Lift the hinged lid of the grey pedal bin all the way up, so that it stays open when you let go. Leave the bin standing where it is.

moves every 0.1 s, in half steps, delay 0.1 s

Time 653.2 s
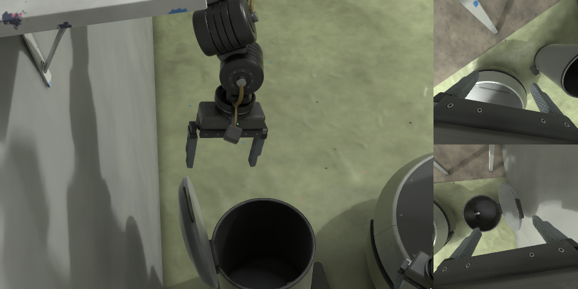C554 R479721402476594478405472485110e488638476 L573772350500600500423500564110e648710359

hold
hold
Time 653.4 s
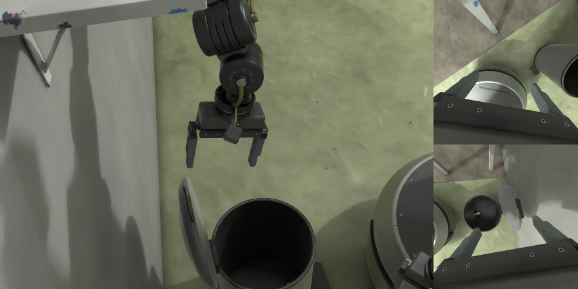C554 R479721402476594478405472485110e488638476 L573772350500600500423500564110e648710359

hold
hold
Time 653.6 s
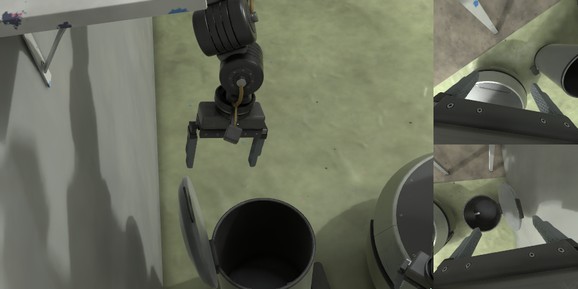C554 R479721402476594478405472485110e488638476 L573772350500600500423500564110e648710359

hold
hold
